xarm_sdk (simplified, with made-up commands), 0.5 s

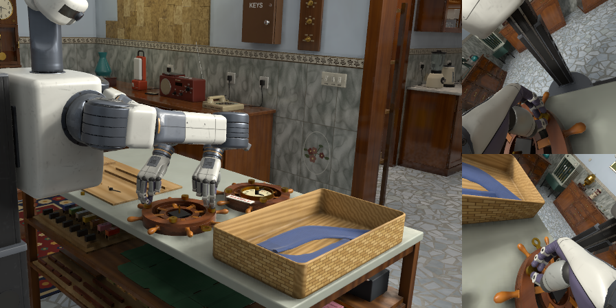R 512 -78 66, -1 0 -100, -84 -54 1, 7, tips 15 36 124, 24 58 126, 7 57 125, -10 41 66, -21 39 59. L 383 72 65, -1 1 -100, 92 38 0, 7, tips 15 -35 125, 24 -58 125, 6 -57 124, -10 -40 66, -22 -39 60. Base. Camera -483 -1149 599, 69 68 -25, 71 -70 3
right.set_servo_cartesian([511.8, -78.3, 66.3, 179.6, 0.2, -57.5])
right.set_gripper_position(59)
right.move_thumb(15.4, 36.0, 124.3)
right.move_index(23.9, 57.8, 125.7)
right.move_middle(6.6, 57.5, 125.4)
right.move_ring(-9.9, 40.5, 66.0)
right.move_little(-21.4, 38.8, 59.5)
left.set_servo_cartesian([382.9, 71.7, 65.5, -179.9, -0.7, 112.5])
left.set_gripper_position(62)
left.move_thumb(14.8, -35.4, 125.0)
left.move_index(23.9, -57.9, 125.2)
left.move_middle(6.3, -56.9, 124.3)
left.move_ring(-9.9, -40.3, 65.9)
left.move_little(-21.6, -38.6, 59.6)
base.move(0.0, 0.0, 0.0)

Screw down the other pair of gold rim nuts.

right.set_servo_cartesian([511.5, -78.1, 55.0, 179.6, 0.0, -64.5])
right.move_thumb(15.4, 35.5, 124.3)
right.move_index(23.9, 57.7, 125.7)
right.move_middle(6.6, 57.6, 125.5)
right.move_ring(-10.0, 40.6, 65.7)
right.move_little(-21.2, 38.8, 59.5)
left.set_servo_cartesian([382.3, 71.8, 53.0, -180.1, -0.3, 105.2])
left.set_gripper_position(64)
left.move_thumb(14.6, -35.5, 123.9)
left.move_index(24.0, -58.2, 125.3)
left.move_middle(6.1, -58.8, 125.4)
left.move_ring(-10.0, -40.3, 65.7)
left.move_little(-21.3, -38.6, 59.6)
